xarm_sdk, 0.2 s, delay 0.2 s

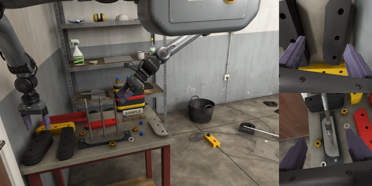R 294 208 227, -1 76 -65, 100 1 0, 76. L 282 593 143, 0 0 -100, 30 95 0, 76. Base. Camera -571 305 573, 91 -20 -36, -24 -97 -5
right.set_servo_cartesian([294.3, 208.0, 227.0, 180.0, -49.5, 90.6])
right.set_gripper_position(687)
left.set_servo_cartesian([282.3, 593.3, 143.4, -179.9, -0.1, 162.6])
left.set_gripper_position(687)
base.move(0.0, 0.0, 0.0)

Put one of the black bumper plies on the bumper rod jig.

right.set_servo_cartesian([295.0, 207.8, 227.2, 180.1, -49.5, 90.4])
left.set_servo_cartesian([277.3, 618.1, 124.7, -180.0, 0.0, 170.0])
